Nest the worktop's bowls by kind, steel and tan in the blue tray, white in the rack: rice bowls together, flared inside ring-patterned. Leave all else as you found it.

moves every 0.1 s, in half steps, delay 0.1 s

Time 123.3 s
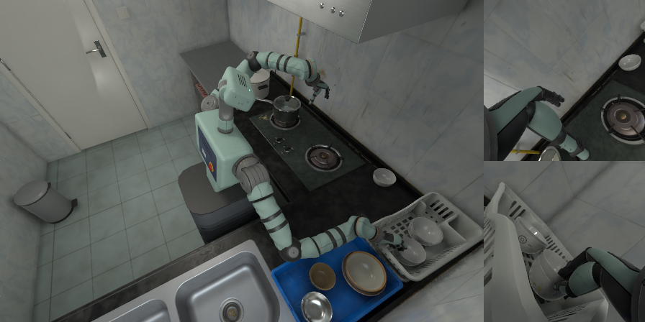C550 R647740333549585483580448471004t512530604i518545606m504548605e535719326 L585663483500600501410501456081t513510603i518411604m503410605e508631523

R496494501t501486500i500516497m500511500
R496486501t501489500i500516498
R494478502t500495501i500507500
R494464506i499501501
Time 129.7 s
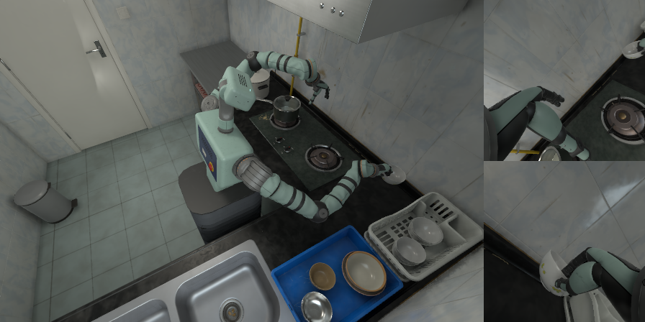C550 R663728415546588508587453513000t512535604i515546605m503545605e567715359 L584663483500600501410501456081t513510603i518411604m503410605e508631523

R481454411500518500500
R481466405500520500500e480486445
R480474403498520501500
R479482401497520499500t503522489i501483492
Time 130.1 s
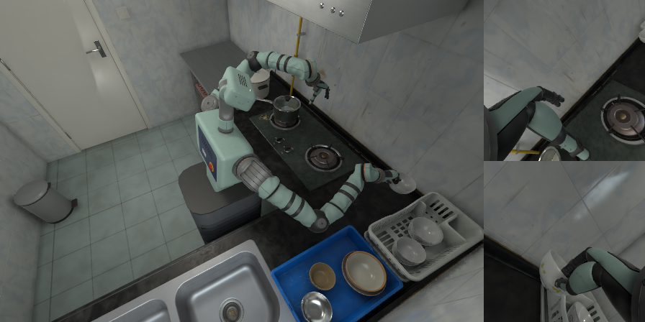C550 R659719394547588501588453501000t512535604i515546605m502546605e562712347 L585663483500600501410501456081t513510603i518411604m503410605e508631523

R479488401499522498500
R479492401500522500500
R479494401500520500500
R479496399500520500500
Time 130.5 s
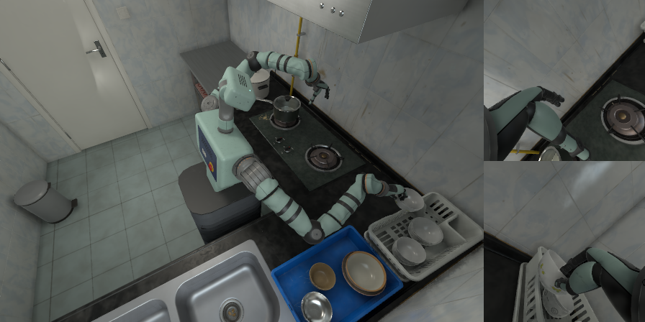C550 R655718373546588494588453488000t512535604i518545605m503546605e554711336 L585663483500600501410501456081t513510603i518411604m503410605e508631523

R479498399498520501500e465486457
R479498399497518499500m501490494
R479500401499516498500
R479504407500514500500
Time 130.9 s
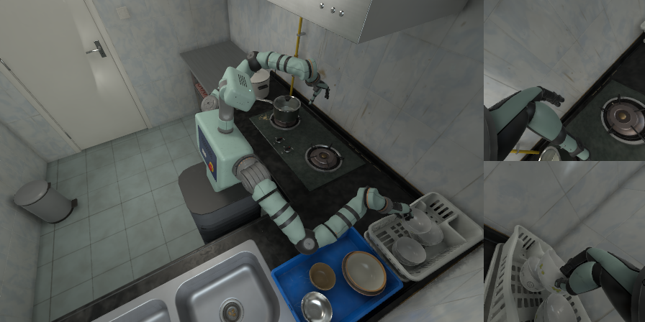C550 R651718350545588488585453476000t512535604i518545605m502546605e545708326 L585663483500600501410501456081t513510603i518411604m503410605e508631523

R482506419498512501500
R486508443497508499500
R491508469
R493504488500502500500
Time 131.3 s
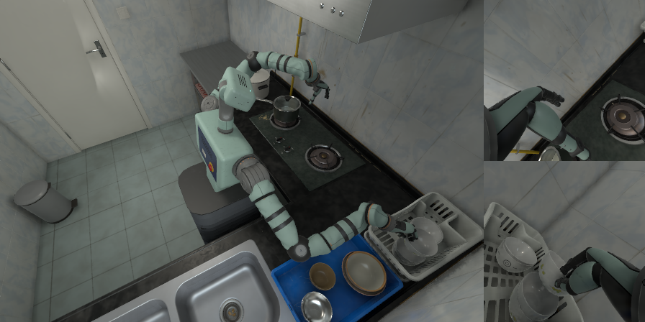C550 R648721335544588485583453471000t512535604i518546605m501545605e540708322 L584663483500600501410501456081t513510603i518411604m503410605e508631523

R495498498500502500500
hold
hold
hold
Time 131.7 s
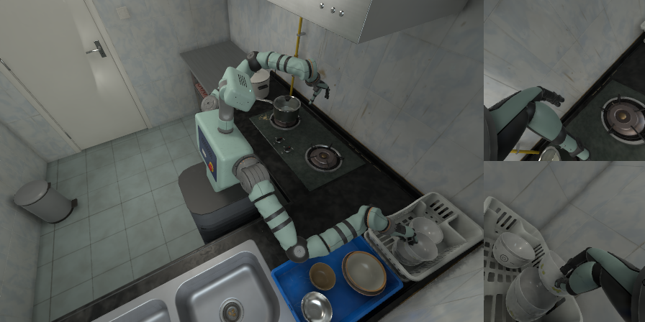C550 R647722334544589484583453470000t512535604i518546605m501545605e539708322 L585663483500600501410501456081t513510603i518411604m503410605e508631523

hold
R497494503
hold
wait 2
R496506506497500497500
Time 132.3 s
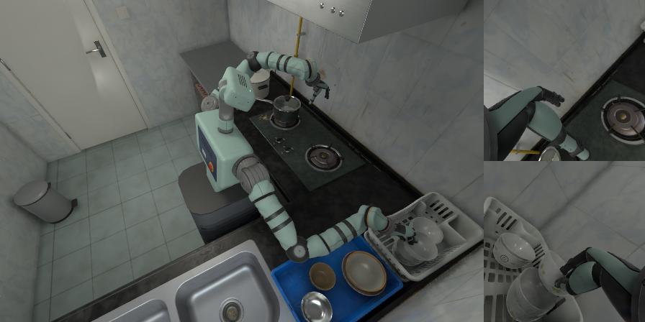C550 R647721334544589484583453470000t512535604i518546605m501545605e540708322 L585663483500600501410501456081t513510603i518411604m503410605e508631523

R493520511495502493500
R493532511492502490500
R493542509491502488500
R494540506493502492500
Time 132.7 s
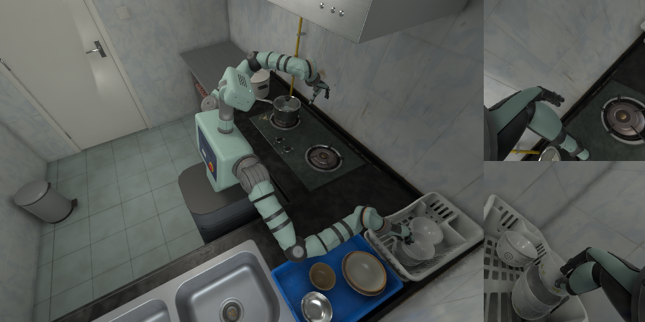C550 R647728336548585480580448471000t512535604i518546605m501545605e537715325 L585663483500600501410501456081t513510603i518411604m503410605e508631523

R495530504e497518510
R497518503499500496500e499508504
R496510501499500498500
Rt502522490m503490494
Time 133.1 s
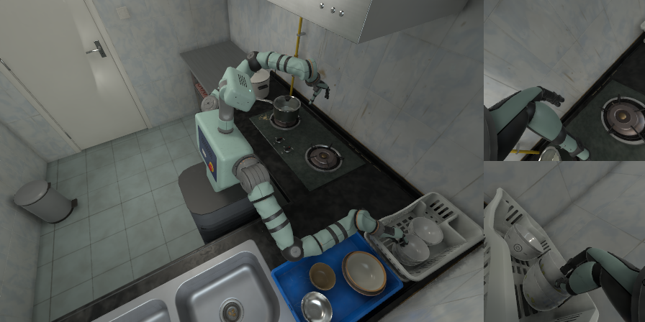C550 R647735336550583478579445472000t512535604i518546605m501545605e536718326 L585663483500600501410501456081t513510603i518411604m503410605e508631523

hold
hold
R496496501t501511495i499491496m500495497
R496498501t500500499i499500500m499499500
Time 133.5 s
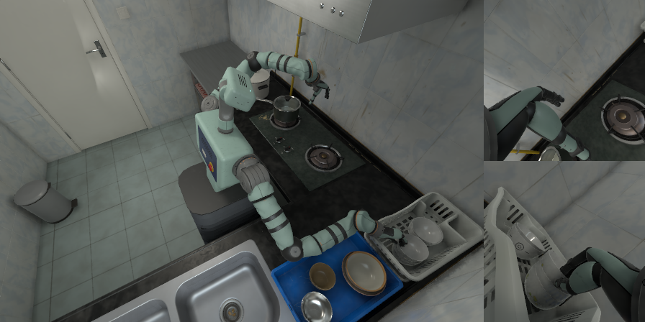C550 R647735336550584478579445472000t512535604i518546605m503546605e536718326 L585663483500600501410501456081t513510603i518411604m503410605e508631523

Rt500499500i500501500m499501500
R496494501t500499500i500501500m499501500
Rt500498500i501501499m499502499
Rt500497500i500502499m499502499
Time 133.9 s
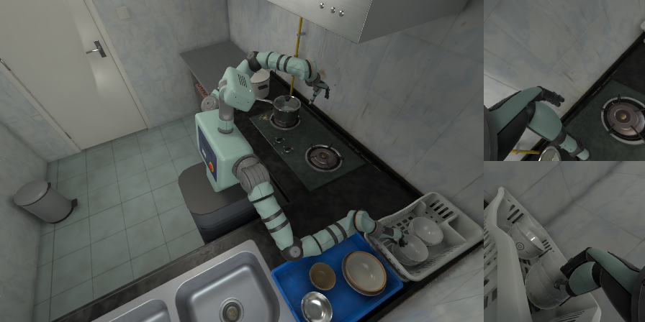C550 R647735336550584478579445472002t512533604i518548606m502548606e536718326 L584663483500600501410501456081t513510603i518411604m503410605e508631523

Rt500490500i500508499m500508499
R496492501t500487501i500514500m501513500
R496486501i500511500m502510500
R496478501i500504500m502505500
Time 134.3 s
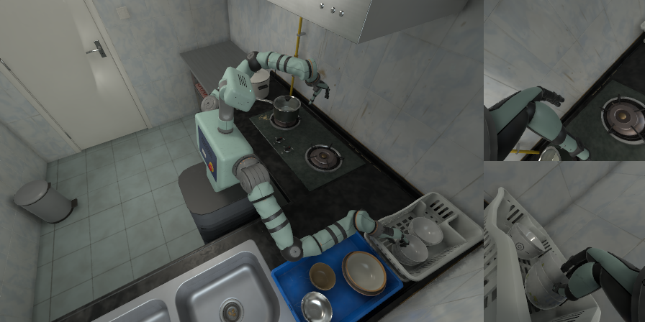C550 R647735336550584478579445472023t512523604i518558605m502558605e536718326 L584663483500600501410501456081t513510603i518411604m503410605e508631523

R492462503
R488446509t501499500
R483428517500496500500
R474416528501492502500e505464483
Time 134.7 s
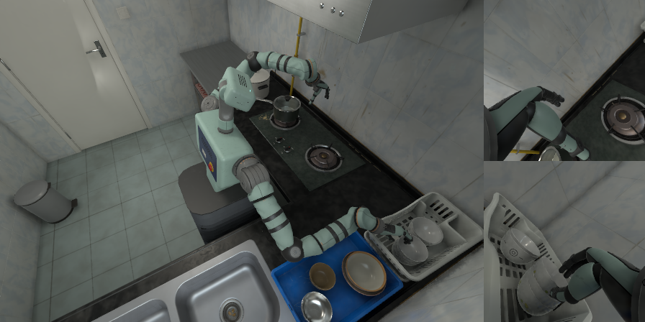C550 R645726338550584478579445472028t512519605i518560605m503560605e537714324 L585663483500600501410501456081t513510603i518411604m503410605e508631523

R462420543501490504500m500499501e503468484
R453430559501490504500e503480490
R449452570501490502500e504494499
R450472569503490501500e503502503
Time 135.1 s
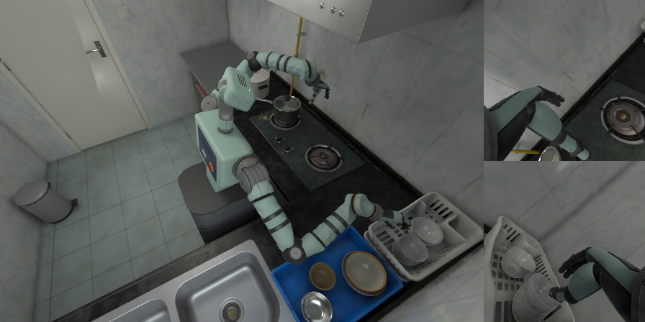C550 R637710348550585482582447478028t513519605i518560605m503560606e537710322 L584663483500600501410501456081t513510603i518411604m503410605e508631523

R461486552
R476496534501498502500
R487498517501498502500
hold
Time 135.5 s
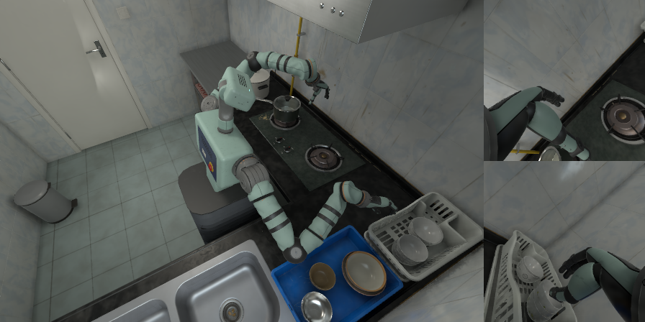C550 R630708359550585485583448480028t513519605i518560605m503559606e537711323 L584663483500600501410501456081t513510603i518411604m503410605e508631523

hold
hold
B499503505
B497509513
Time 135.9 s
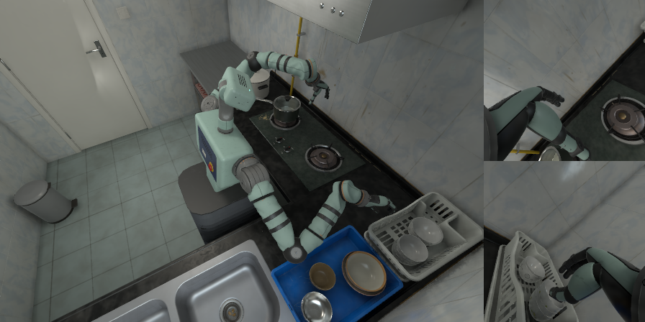C550 R630709360550585486583448481028t513519605i518560605m503559606e538711323 L584663484500600501411501455081t513510603i518411604m503410605e507631523

B495515521
B493521529
B491528538
B489533546
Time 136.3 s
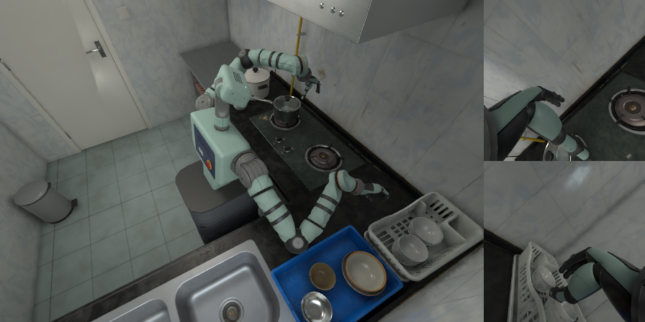C550 R629709381551585490585448488028t513519605i518560605m503559606e540711337 L572663501500600501415501447081t513510603i518411604m503410605e492631534

B486538553
B484542559
B483546565
B482550571
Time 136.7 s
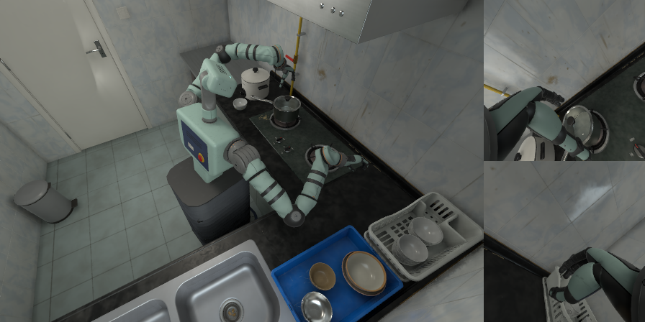C550 R620709425552585500585448504028t513519605i518560605m503559606e540711365 L543663532500600501426501433081t513510603i518411604m503410605e458631550

B480553574
B479555577
B478556579
B478557581
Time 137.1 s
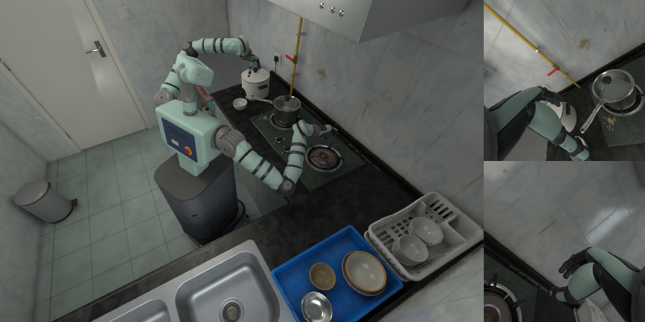C550 R597708479551585511582448524028t513519605i518560605m503559606e534711401 L496663565500600501444501417081t513510603i518411604m503410605e410631562

B478556581
B478556580
B479555577
B480553574
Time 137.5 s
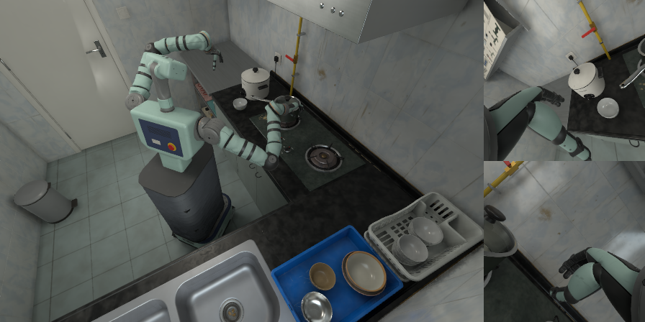C550 R560708526546585524574448543028t513519605i518560605m503559606e518711436 L442663585500600501465501406081t513510603i518411604m503410605e359631562

B481550571
B482547566
B484543561
B486538554
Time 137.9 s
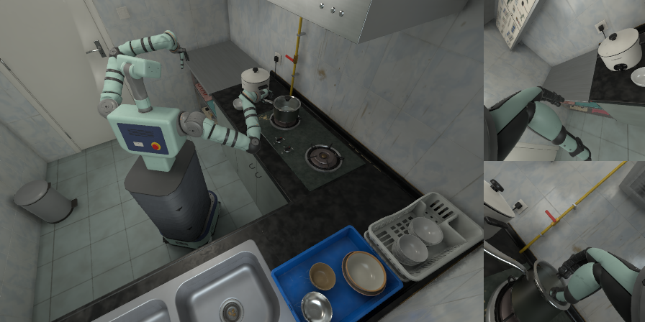C550 R521708559541585533563448557028t513519605i518560605m503559606e498711462 L393663592500600501485501401081t513510603i518411604m503410605e317631552

B488534547
B490528539
B492522532
B495517523
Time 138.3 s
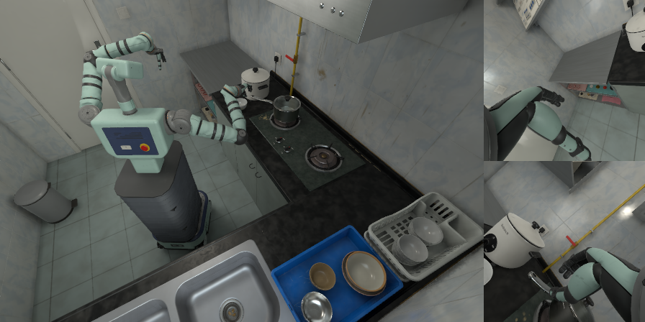C550 R494708574536585537556448565028t513519605i518560605m503559606e484711475 L363663591500600501498501400081t513510603i518411604m503410605e293631542

B497511514
hold
hold
hold
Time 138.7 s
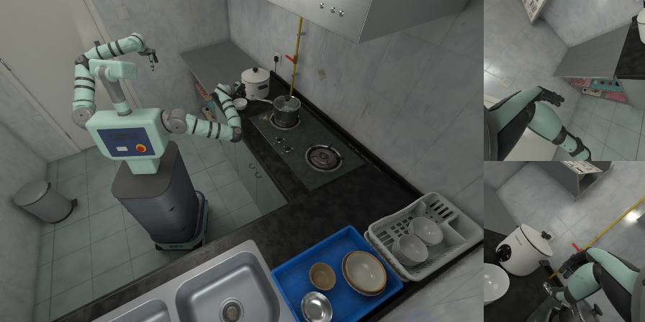C550 R489708577535585538554448566028t513519605i518560605m503559606e481711478 L357663591500600501500501400081t513510603i518411604m503410605e288632540

R493496505500498500500 B500500500
R478496514500496500500
R464508530500492500500
R457528541499488503500
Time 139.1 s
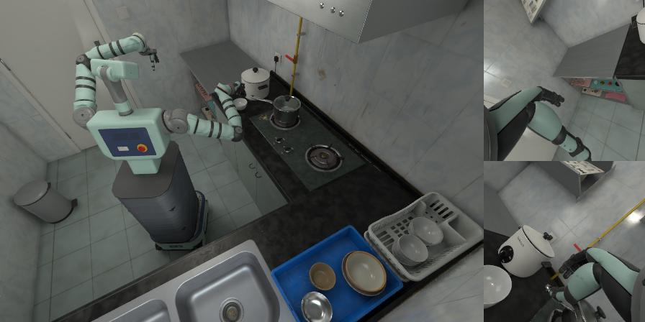C550 R485710581534586539552448568028t513519605i518560605m503559606e480711482 L357663591499600501501501400081t513510603i518411604m503410605e288631540

R464552541498484505500
R474572535498480505500
R484582525499478504500e495514491
R490584519499478503500e495512487
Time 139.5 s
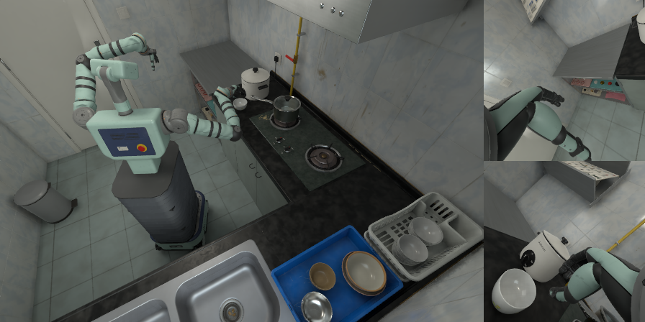C550 R479725590526587542544451575028t513519605i518560605m503559606e478715483 L357663591499600501500501400081t513510603i518411604m503410605e288631540

R493580511499480503500
R496572508499484504500
R499552504499490503500
R500530500
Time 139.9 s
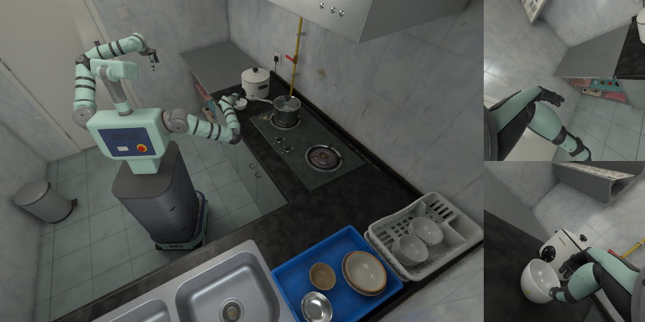C550 R479741592519588543536453581028t513519605i518560605m503559606e476718481 L357663591499600501500501400081t513510603i518411604m503410605e288631540

R499512498501498502500
hold
hold
R497514503499500498500t500504500i500499501m500496500
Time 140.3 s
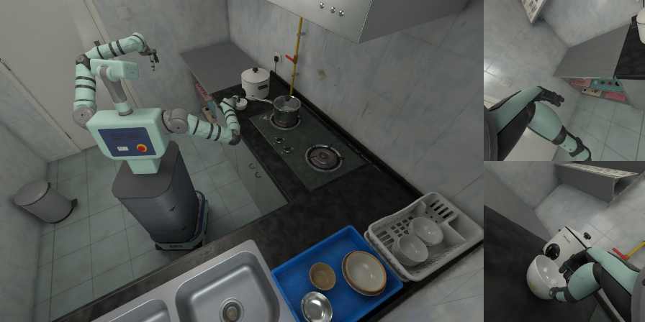C550 R479743592518588543535453581028t513519605i518560605m503559606e476719481 L357663591499600501500501400081t513510603i518411604m503410605e288631540

R496530508t500506500i500497501m500494500
R499532509i500496501m500494500
R498528507t500505500i500494500m500494500
R499518503t500505500i500493500m500494500
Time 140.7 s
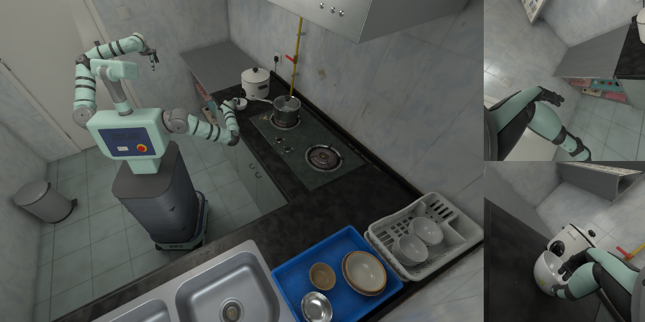C550 R479750594519588543535453581017t513525605i518556606m503553606e473723483 L357663591499600501500501400081t513510603i518411604m503410605e288631540

R500508500t500505500i500493500m500494500
R500500500t500505500i500493500m500494500
Rt500505499i500493499m500494499
R497496499t500505499i500492499m500495499
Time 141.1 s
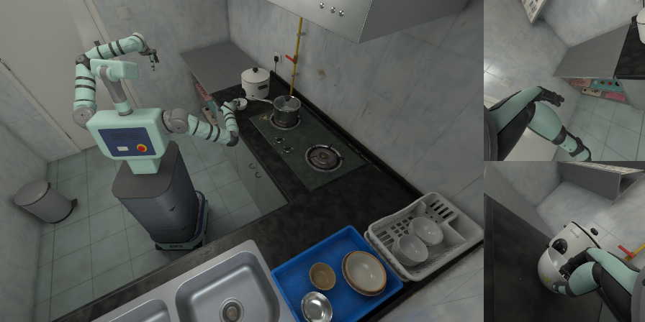C550 R479752595519588543535453581004t513531605i518547606m503546606e473724483 L357663591499600501500501400081t513510603i518411604m503410605e288631540

Rt500502500i500496500m500498499
Rt501510497i499494498m500496498
Rt502519492i499489494m501493496
Rt503525487i499485491m501491495
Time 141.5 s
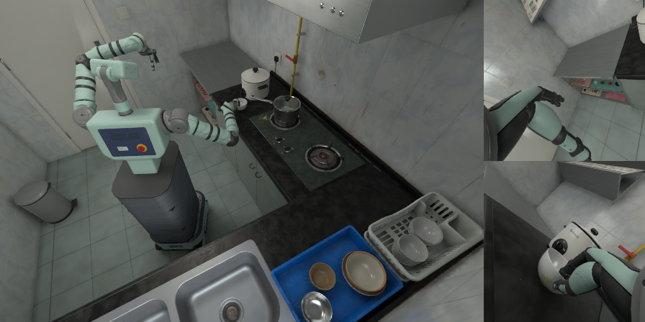C550 R479752595519588543535453581000t513533604i518544605m503545606e473724483 L357663591499600501500501400081t513510603i518411604m503410605e288631540

Rt503524488
Rt502520491i499486494
Rt501519492
hold
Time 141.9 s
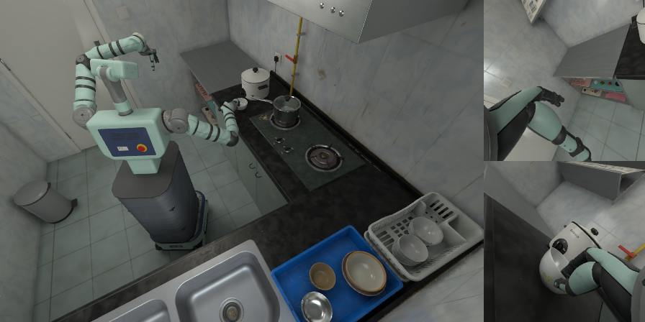C550 R479752595519588543535453581000t513534604i515544605m504545606e473724483 L357663591499600501500501400081t513510603i518411604m503410605e288631540

Rt502520491i501485493m500490495
hold
Rt502522490
Rt501518492i497488494m501492496
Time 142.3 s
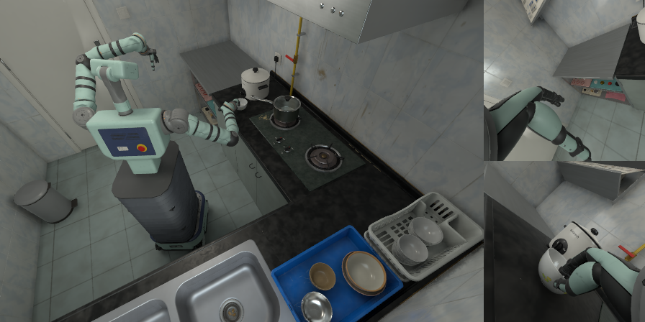C550 R479752595519588543535453581000t513533604i520543605m503544606e473724483 L357663591499600501500501400081t513510603i518411604m503410605e288631540

R497486497t501517493i496490495m501493496
R497474497
R499456498i500488495
R499436498e519468506
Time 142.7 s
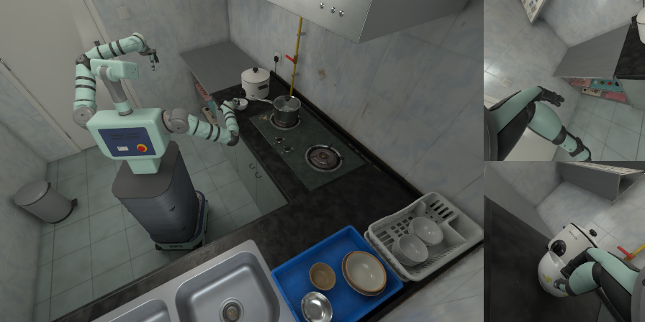C550 R479747595519588543535453581000t513534604i516545605m504544605e474722483 L357663591499600501500501400081t513510603i518411604m503410605e288631540

R501416496502504499500t502518492i500485493m500492496e522462509
R500404494502508499500t502521490i499484492m500491495
R502400493500510500500t502523489i497483492m500490495
R503398490500512500500i495486493m500489494
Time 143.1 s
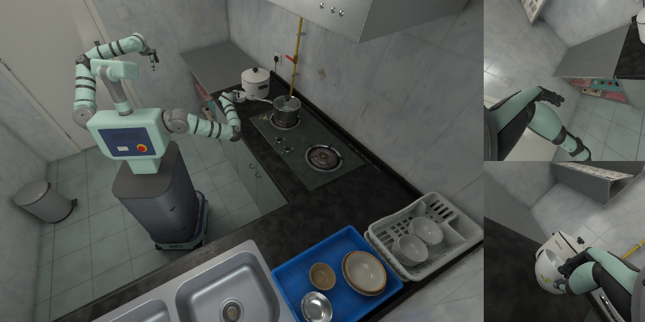C550 R480728594521588542539453579000t513533604i521543605m504545606e479713485 L357663591499600501500501400081t513510603i518411604m503410605e288631540

R506398487500514500500
R510400486499514498500t504523489i497485492e514456522
R514402480499514498500
R518404474500514500500
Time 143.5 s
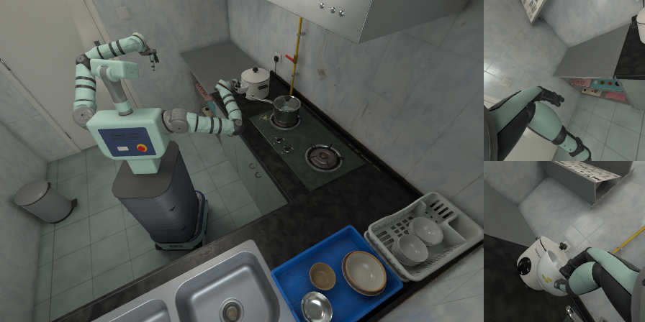C550 R482707591525588539547453575000t512534604i516544605m502544606e482704489 L357663591499600501500501400081t513510603i518411604m503410605e288631540

R524408466502514499500i500483492m502491495
R532418459502512499500
R539438450499510498500
R541458447499508498500
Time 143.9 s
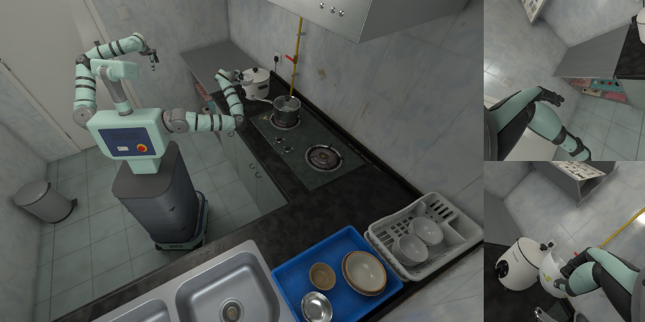C550 R489690582528588537553453570000t514534604i517545605m504543605e485697486 L357663591499600501500501400081t513510603i518411604m503410605e288631540

R532478459500506500500
R522492473500504500500
R510498486
Rt501522489
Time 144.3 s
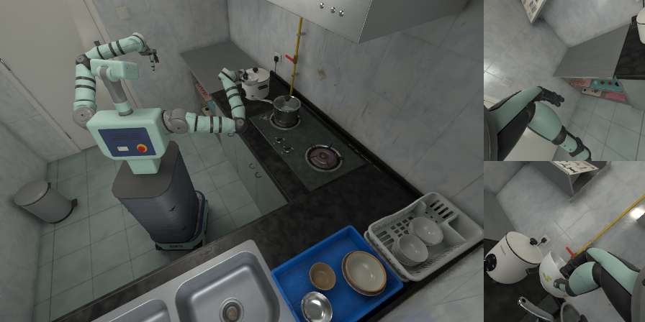C550 R495688576529588536555453569000t514534604i517545605m504543605e485698481 L357663591499600501500501400081t513510603i518411604m503410605e288631540

hold
R499494496
hold
B501497496
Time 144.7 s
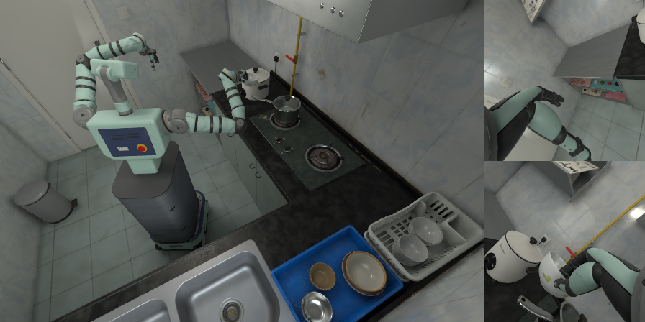C550 R495688576529588536555453569000t513534604i517545605m504544605e485698481 L357663591499600501500501400081t513510603i518411604m503410605e288631540

B503491488
B504485479
B506478470
B508472462
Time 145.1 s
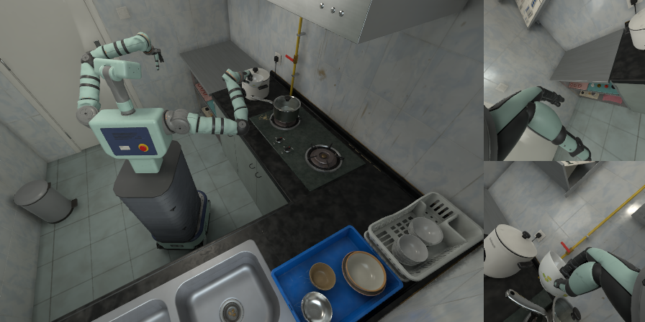C550 R507688569532588534559453565000t513534604i517545605m504544606e493698475 L371663592500600501494501400081t513510603i518411604m503410605e300632545

B509467454
B509461447
B510456441
B512453435
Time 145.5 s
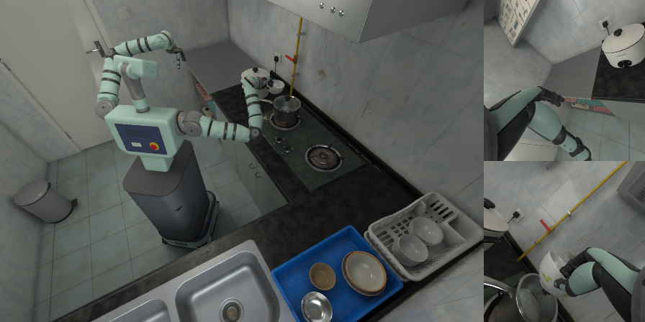C550 R540688547537588529569453555000t513534604i517545605m504544606e510698456 L409663591500600501479501402081t513510603i518411604m503410605e331631556

B512449430
B512446426
B513444423
B514442420
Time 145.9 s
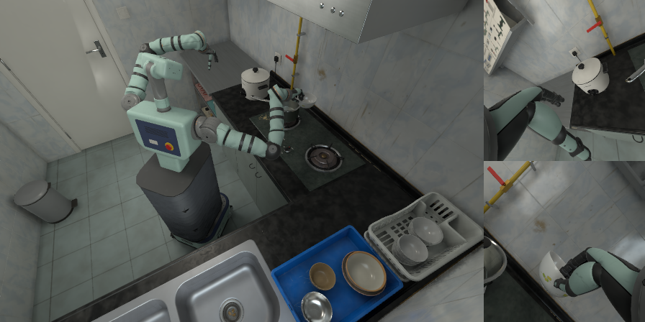C550 R580688507542588520580453538000t513534604i517545605m504544606e529698425 L462663579500600501457501410081t513510603i518411604m503410605e377631563

B513441420
B513441420
Rt501521491i499482491 B513442421
B513444423
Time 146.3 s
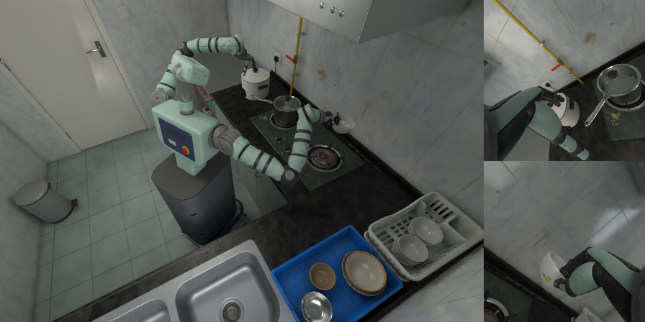C550 R611689454546588509587453517000t513534604i517545605m504544606e542698387 L515663553500600501436501423081t513510603i518411604m503410605e428631558

B513446425
B512449430
B511452435
B511456440
